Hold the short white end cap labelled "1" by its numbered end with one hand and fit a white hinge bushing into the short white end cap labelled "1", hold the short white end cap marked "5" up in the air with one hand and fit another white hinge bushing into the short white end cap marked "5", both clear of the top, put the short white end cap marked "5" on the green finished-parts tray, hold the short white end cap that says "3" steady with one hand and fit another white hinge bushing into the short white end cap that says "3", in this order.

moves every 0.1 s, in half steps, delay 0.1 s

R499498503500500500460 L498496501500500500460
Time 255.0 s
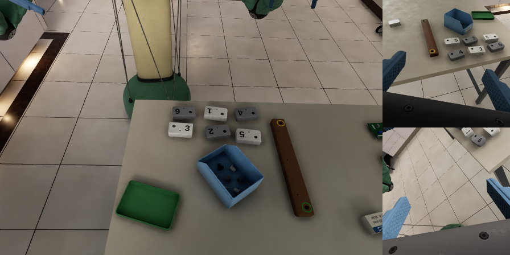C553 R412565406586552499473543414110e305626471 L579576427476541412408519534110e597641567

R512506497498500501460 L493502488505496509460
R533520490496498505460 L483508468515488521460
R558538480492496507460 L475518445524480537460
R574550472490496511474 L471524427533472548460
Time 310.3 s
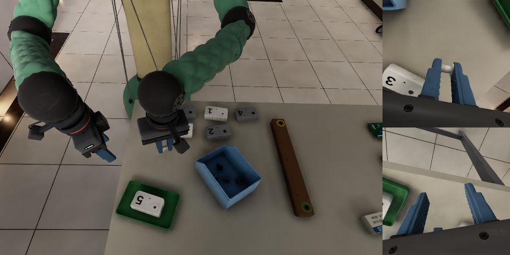C553 R452624324519598511452500588052e372602420 L486632330498600504407499464015e543597440

L495542503
L502524503
L502506503
hold
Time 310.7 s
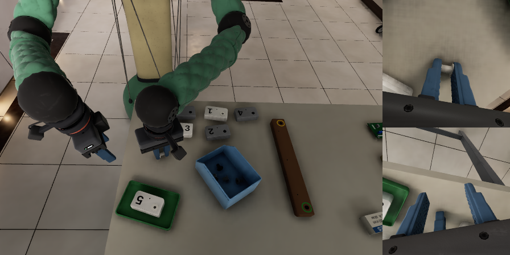C553 R451624324519598511453500588052e372602420 L484640330498600504408499460015e541602442

L499498503
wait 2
R501496502500500500474 L501498502500500500540
L501498502500500500540
L501498502500500500534
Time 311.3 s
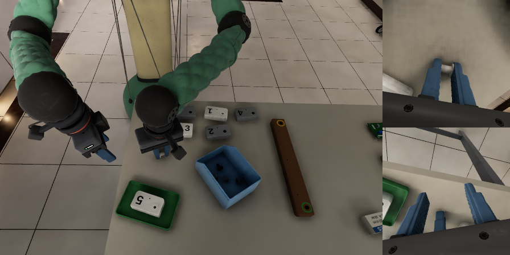C553 R452624324519598511452500588052e372602420 L484640330498600504408499460024e541602442

hold
hold
hold
L500482504501502502500
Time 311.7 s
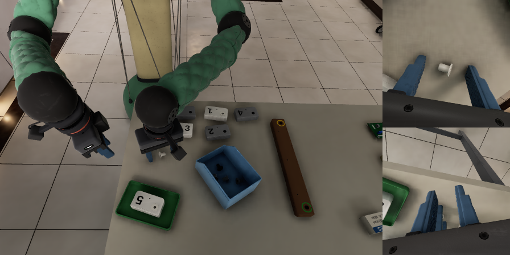C553 R452624324519598511452500588026e372602420 L484640330498600504408500460058e541602442

L501454506499508503500
L509438511498524508500
L517442520496548516500
R515498505498502501500 L524456525494564522500e532498511
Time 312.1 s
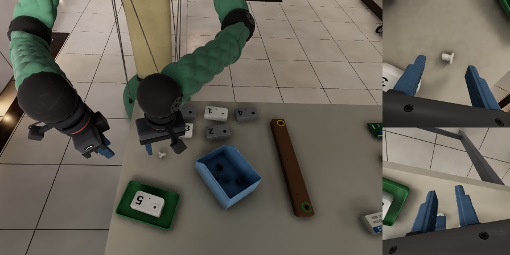C553 R452624324519598511452500588026e372602420 L485631332494600504404495472058e544599441

R537502508498504501500 L525470527493570523500
R561506513500506500500 L526482529489572525500
R578506514500506500500 L526488529486570524500
R588508515500506500500 L525492527484568524500
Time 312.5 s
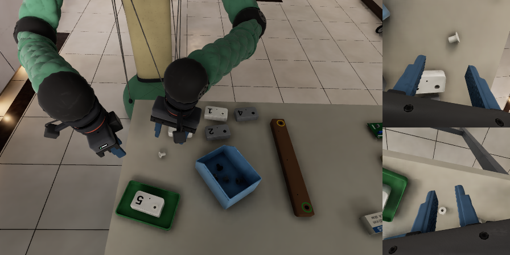C553 R460625325519598510455500589026e377602420 L491626337479598503405479524058e555600446

R591508516500508500500 L523494528479570524500
R574512515e570498500 L526500529477568523500e528520528
R550516510497504499500 L523504528475566524500e522524526
R527516507 L521504527472566523500e522522526
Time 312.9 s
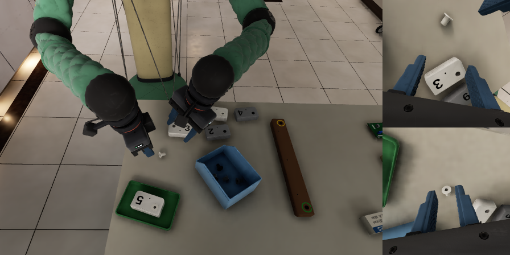C553 R478628328519598509459500591026e389602420 L496626343464593503434473570058e565603453

L522506526469566523500e522520526
L521508527469564523500
L522510529467560522500
R499496503 L519508524469550518500
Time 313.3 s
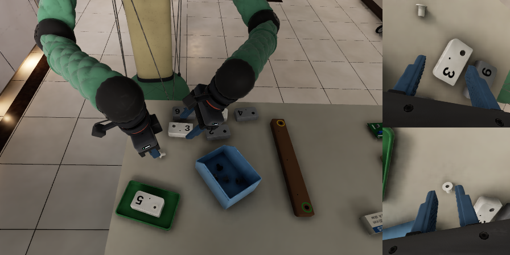C553 R480630328520598508460501592026e391604420 L501628348450587503479484596058e573608461

L516508519476540514500
L507502512483526510500
L503500505
hold
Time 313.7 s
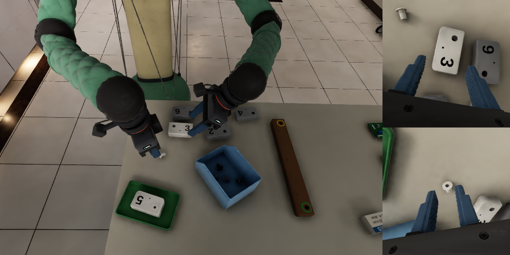C553 R480630328520598508460501592026e391604420 L505630351443582503505500600058e577612467

hold
hold
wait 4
R499520503502498499500 L493514504
R503544505502496499500 L490532506
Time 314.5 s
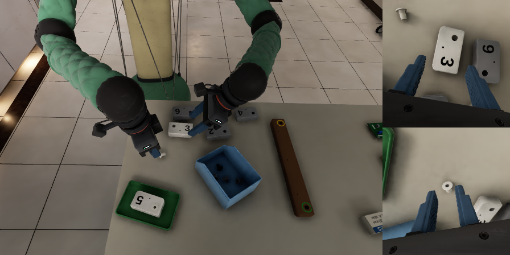C553 R480630328520598508460501592026e391604420 L505630351443582503504500600058e577612467

R506546506 L484538505
R505532504 L480530502
R500516504 L485516502
L495502503
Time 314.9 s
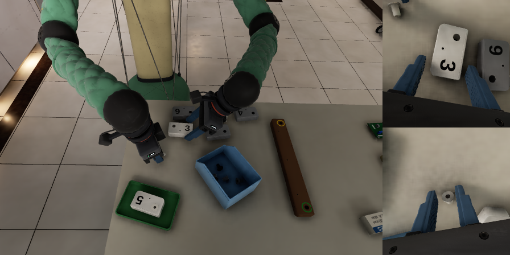C553 R482639329520598509458500591026e392606422 L502638352443582503504500600058e576614468

hold
hold
R498496501500500500474 L498498501500502500460
L498498501500502500460
